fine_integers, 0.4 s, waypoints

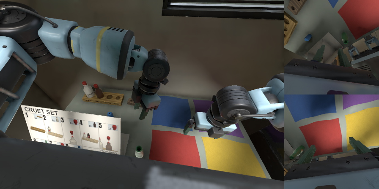R 330 -205 982, 0 0 -100, 0 -100 0, 110. L 358 53 1049, -13 22 -97, -84 -55 -1, 44. Base. Head 8 48. Camera 131 11 1408, 66 9 -74, 14 -99 0
32978,-20477,98234,31415,-10,47,11000,35811,5336,104906,-26360,14240,3348,4367,0,0,0,1388,8363

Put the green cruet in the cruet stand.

32989,-20456,98273,31417,-8,54,11000,29558,3375,102389,-24018,16815,4005,4367,5,1,0,1385,8363
